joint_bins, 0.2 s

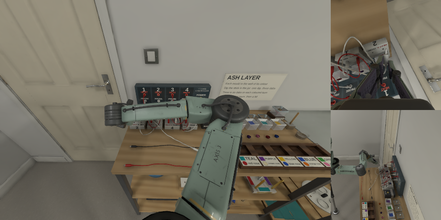R joints 37 107 -85 128 59 -80 -66, 728 207 922, 73 11 -68, 14 94 30, 10. Torso joints 593. Base. Camera 244 1 1338, 81 1 -59, 2 -100 0

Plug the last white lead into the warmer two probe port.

127 131 101 139 68 132 127 1 128 128 128 128
